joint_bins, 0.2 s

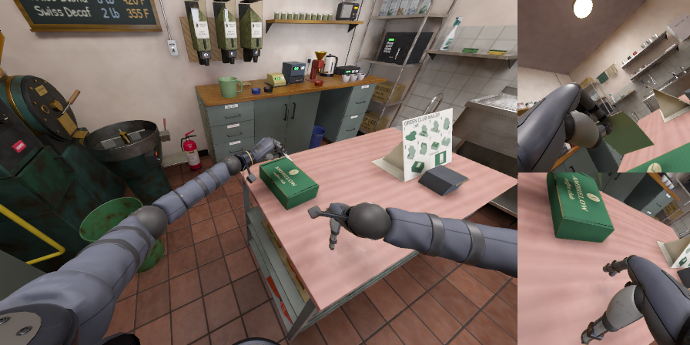R joints 83 46 -98 125 41 -77 87, 490 -135 99, 0 1 -100, 100 0 0, 96, tips 15 -12 123, 23 105 125, 6 105 126, -10 40 67, -21 38 62. L joints 54 27 -53 66 -18 22 74, 738 55 205, 58 -66 -47, -31 36 -88, 0, tips 16 -41 122, 17 -49 125, 7 -45 63, -10 -43 56, -22 -42 51. Torso joints 651. Base. Camera 133 19 593, 75 17 -64, 23 -97 0

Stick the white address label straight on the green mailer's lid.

129 125 130 122 131 130 124 245 128 131 129 128 123 128 128 124 127 128 128 128 128 129 126 128 126 128 126 128 127 128 0 128 128 128 128 128 128 128 128 128 128 128 128 128 128 128 128 128 128 128
